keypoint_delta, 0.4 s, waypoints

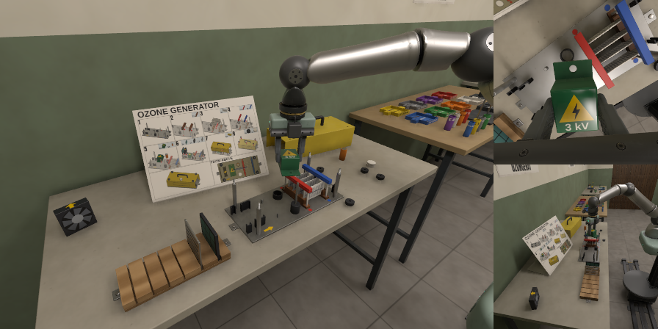R 112 334 608, 0 100 0, 100 0 4, 49. Base. Camera 511, -1 51 86, 100 1 0

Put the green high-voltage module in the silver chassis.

R450570480517500474483500526 B500500500
